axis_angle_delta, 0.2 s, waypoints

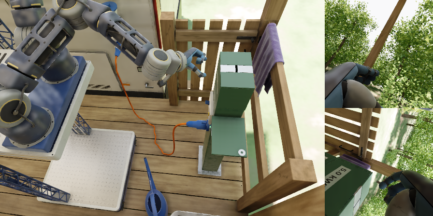R 798 124 1161, 82 -1 -57, 1 100 0, 42, tips 13 2 98, 13 77 100, 5 36 62, -9 34 55. L 456 417 1320, 77 -64 6, -56 -71 -43, 81, tips 13 10 103, 18 -89 104, 3 -89 105, -11 -90 102. Camera 768 -418 1757, -14 51 -85, 99 12 -9

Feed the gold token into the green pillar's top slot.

right position: -1.8 -0.7 -0.1; rotation: -0.72 0.69 0.01 0.2; thumb: 0.0 0.0 0.0; index: 0.0 0.0 0.0; middle: 0.0 0.0 -0.1; ring: 0.0 0.0 0.0
left position: 0.0 0.0 0.0
